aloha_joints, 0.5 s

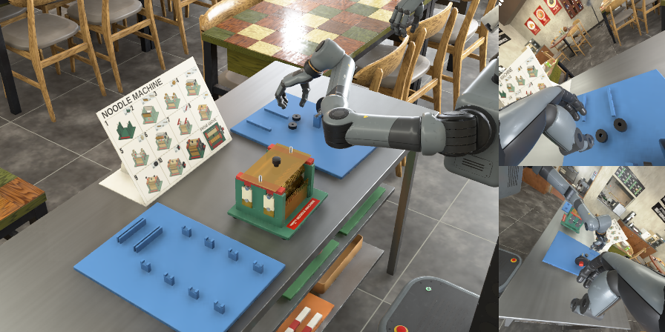R joints 121 110 -103 106 139 -80 -51, 469 -359 278, 0 -1 -100, 33 94 -1, 31, tips 17 23 123, 26 70 125, 6 70 125, -15 70 121. L joints 73 31 -65 87 42 -93 88, 673 25 114, -1 0 -100, -92 -39 1, 38, tips 17 -20 124, 26 -74 125, 6 -74 125, -15 -74 121. Torso joints 576. Base. Camera -263 1582 1172, 47 -66 -59, -81 -58 0
[1.282, 0.546, -1.133, 1.512, 0.736, -1.624, 1.537, 0.39, 0.017, -0.020, 0.124, 0.026, -0.074, 0.125, 0.006, -0.074, 0.125, -0.015, -0.074, 0.121, 2.111, 1.915, -1.796, 1.850, 2.428, -1.392, -0.894, 0.32, 0.017, 0.023, 0.123, 0.026, 0.070, 0.125, 0.006, 0.070, 0.125, -0.015, 0.070, 0.121, 0.576, 0.000, 0.000, 0.000]

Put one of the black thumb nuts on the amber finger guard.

[1.241, 0.536, -1.166, 1.501, 0.698, -1.580, 1.560, 0.39, 0.017, -0.019, 0.124, 0.026, -0.074, 0.125, 0.006, -0.074, 0.125, -0.015, -0.074, 0.121, 2.112, 1.916, -1.795, 1.850, 2.429, -1.394, -0.892, 0.32, 0.017, 0.023, 0.123, 0.026, 0.071, 0.124, 0.006, 0.070, 0.125, -0.015, 0.070, 0.121, 0.575, 0.000, 0.000, 0.000]
